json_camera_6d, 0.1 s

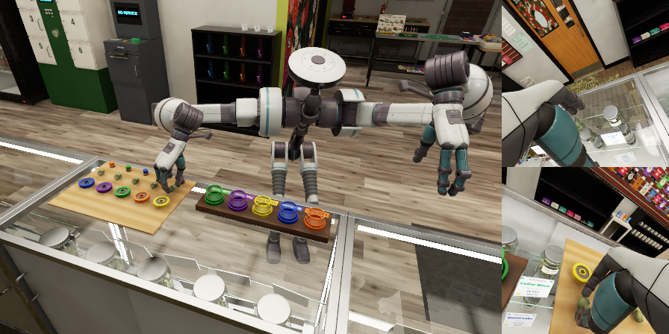R -281 67 1072, -4 85 53, -61 40 -69, 12, tips 21 34 153, 24 79 154, 9 54 85. L 460 12 762, -2 84 54, -1 -54 84, 119, tips 21 14 152, 30 -130 154, 6 -130 154. Base. Camera 678, 2 -84 -54
{"right": {"position": [-0.281, 0.067, 1.072], "rotation": [0.792, 0.347, -0.502, -0.609, 0.397, -0.687], "gripper": 0.012, "thumb": [0.021, 0.034, 0.153], "index": [0.024, 0.079, 0.154], "middle": [0.009, 0.054, 0.085]}, "left": {"position": [0.460, 0.012, 0.762], "rotation": [-1.000, -0.011, -0.018, -0.009, -0.541, 0.841], "gripper": 0.119, "thumb": [0.021, 0.014, 0.152], "index": [0.030, -0.130, 0.154], "middle": [0.006, -0.130, 0.154]}, "base": [0.000, 0.000, 0.000]}

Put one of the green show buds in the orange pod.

{"right": {"position": [-0.277, 0.057, 1.063], "rotation": [0.792, 0.347, -0.502, -0.609, 0.397, -0.687], "gripper": 0.000, "thumb": [0.022, 0.039, 0.152], "index": [0.024, 0.074, 0.153], "middle": [0.009, 0.054, 0.081]}, "left": {"position": [0.460, 0.012, 0.762], "rotation": [-1.000, -0.011, -0.018, -0.009, -0.541, 0.841], "gripper": 0.119, "thumb": [0.021, 0.014, 0.152], "index": [0.030, -0.130, 0.154], "middle": [0.006, -0.130, 0.154]}, "base": [0.000, 0.000, 0.000]}
